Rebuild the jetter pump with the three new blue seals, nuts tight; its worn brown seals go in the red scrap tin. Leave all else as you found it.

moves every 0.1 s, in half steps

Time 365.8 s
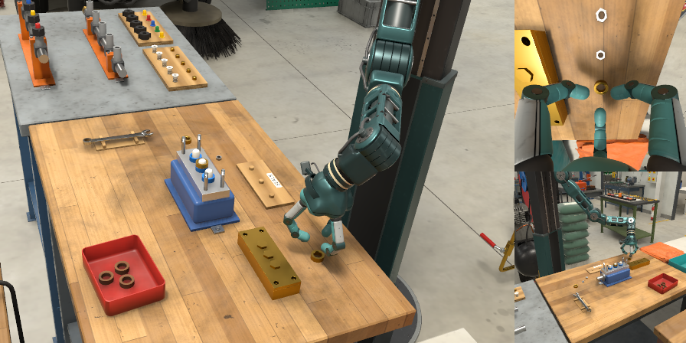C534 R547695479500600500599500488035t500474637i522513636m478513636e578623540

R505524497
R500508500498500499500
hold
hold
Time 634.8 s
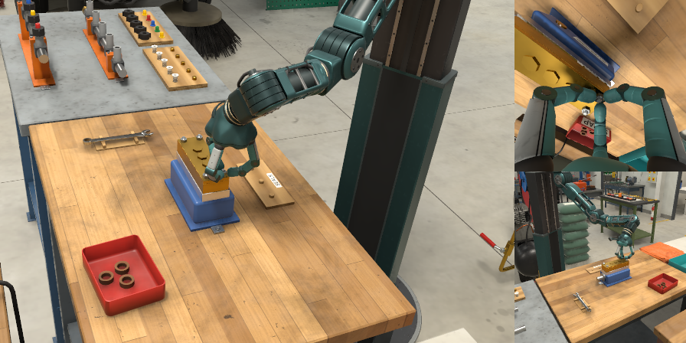C534 R497675504491599505554509416014t500484636i513507636m487508636e551619540

R502500501500392503500
R500500503500384503500
R499500504500382503500
R499500504499382502500
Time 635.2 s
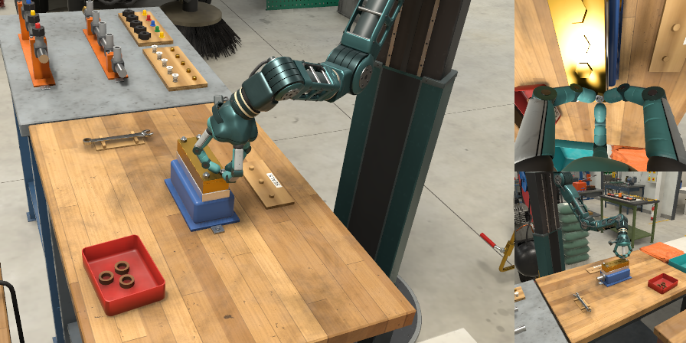C534 R497675504490599495599510496015t500484636i513508636m486508636e560634555

R499500504497384503500
R499500502497390503500
R497500500499426502500
R497500500497470500500i501500500
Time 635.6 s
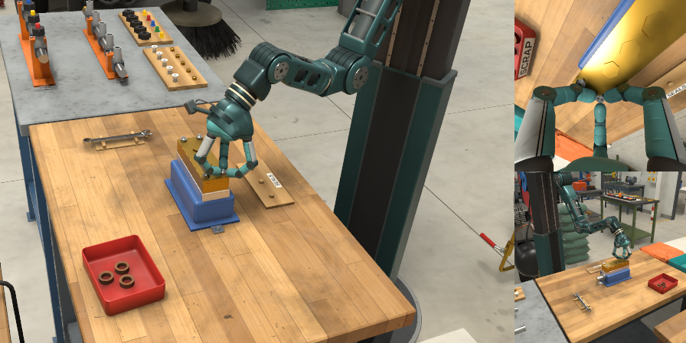C534 R497674504494599488581512558015t500484636i513508636m486508636e561639565

hold
hold
Rt500501500i499499500m501499500
R502502501501506498500t500505500i496498500m504498500
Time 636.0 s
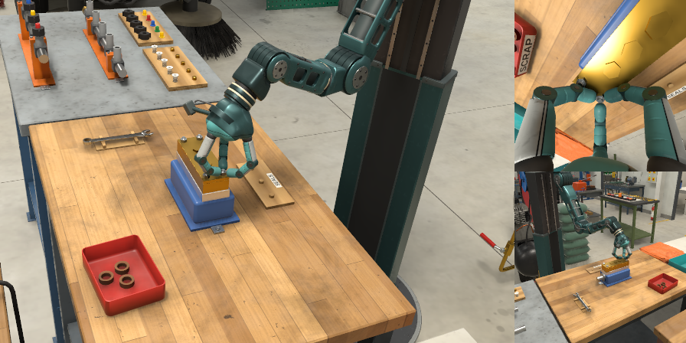C534 R497675504494599487581512558014t500485636i513508636m487508636e561639565

R500502500501528498500
R501500498500552500500t500502500i496498500m504498500
R503502500500582500500t500503498i495497497m504497497
R503502500501606498500
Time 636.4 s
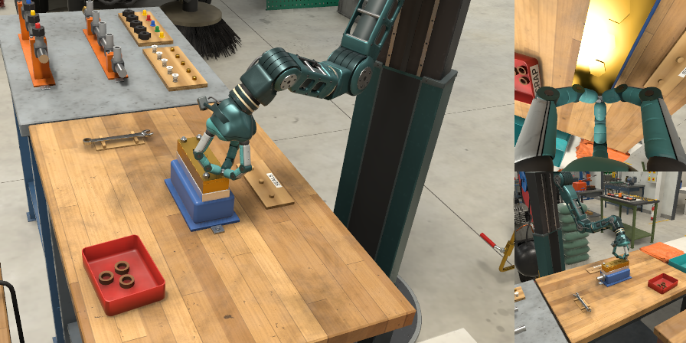C534 R497675505490599491598511514009t500487636i511506637m489506637e562638562

R501502498503616500500
R501502498503620500500
R500502497502620501500
R500502497500614500500
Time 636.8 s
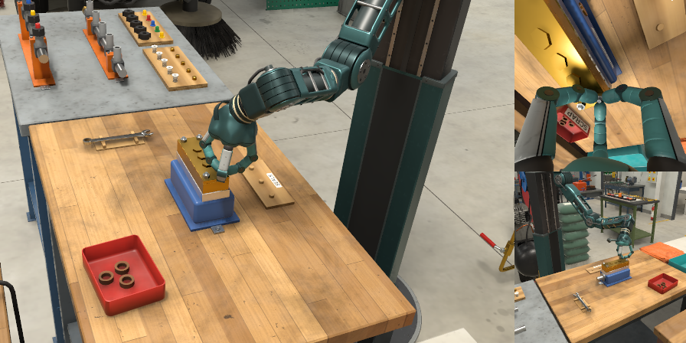C534 R497675505487599503572512432009t500487636i511506636m489506636e557628547

R501500498500594500500
R501500498501572498500t500504498i495497496m505497497
R500500497501560498500
R501500498500554500500
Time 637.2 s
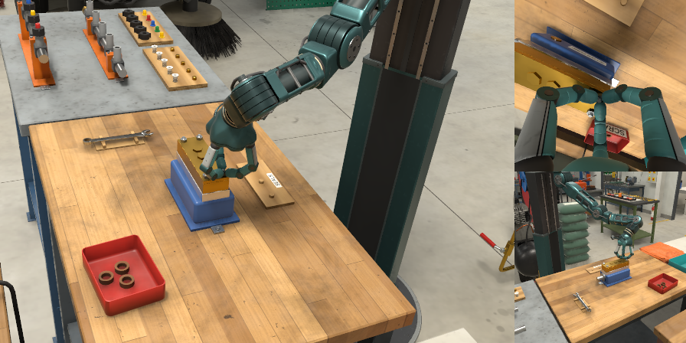C534 R497675505490599510527512404008t500487636i511506636m490506636e547611535

R500500500500534500500
Ri495497496m505496496
R500502500500502500500t500504497i495496496m506496495
hold
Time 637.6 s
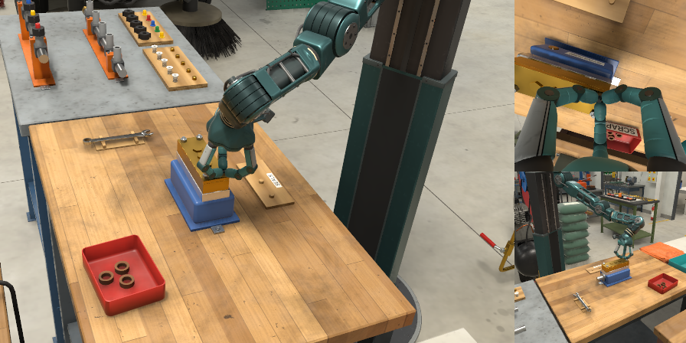C534 R497674505491599511517512402008t500487636i510506636m489506636e544604532

Rt500505497i493496495m508495494
Rt500504497i495497496m506496495
R500502500500498500500t500501499i498499499m502499499
R500502500500494500500t500499500i501500500m499500500
R500502500500474500500t500498500i501501500m499501500
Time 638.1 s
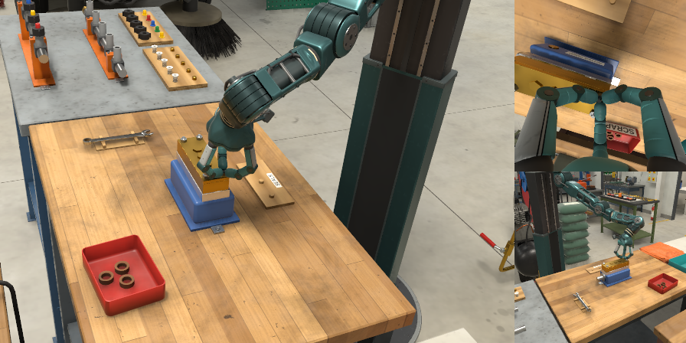C534 R497675505491599510519512402008t500487636i510506636m489506636e544605533

R500502500500448500500t500498500i502501500m498501500
R502502501500422500500t500498500i502501500m498501500
R502502501500404500500t500498500
R502500501500394500500
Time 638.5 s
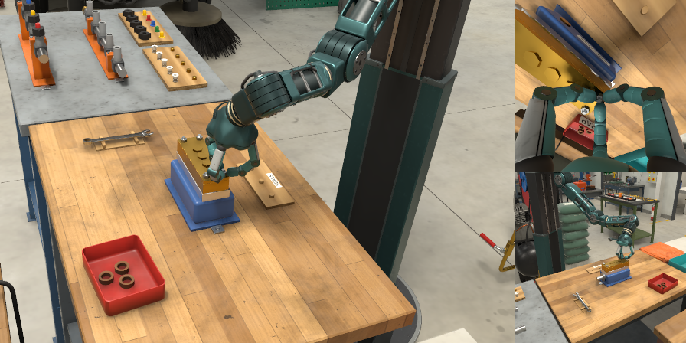C534 R497675504488599504566511425013t500484636i512507636m487507636e554623542

R500500503499386502500
R499500504499382502500
R499500504499382502500i501501500m499501500
R497500503499384502500t500500501
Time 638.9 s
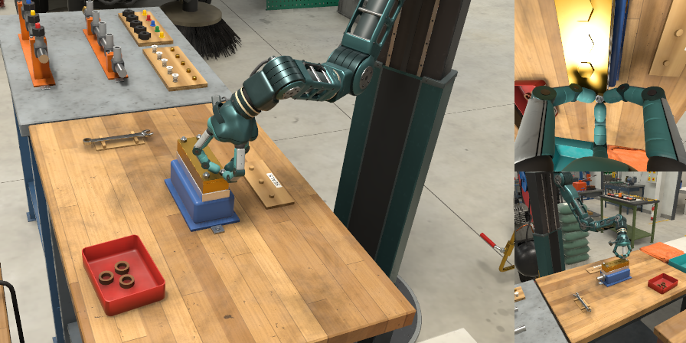C534 R497675504489599493599511503014t500483636i513507636m487508636e561636558

R499500502500386500500i501501501
R497498500499416502500
R498500499499462502500
R500502500
